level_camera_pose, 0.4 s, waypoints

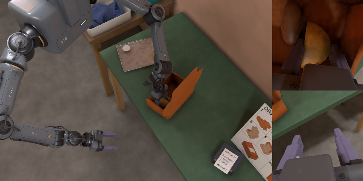R -205 1429 596, 86 50 10, 12 0 -99, 60. L 48 1576 901, 13 98 -12, -65 0 -76, 49. Base. Camera 1618, -6 85 53, 100 7 0
R449857399586550510512500401060 L512894475513598488435500424049 B500500500

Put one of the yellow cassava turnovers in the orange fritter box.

L512900476513598488435500424047
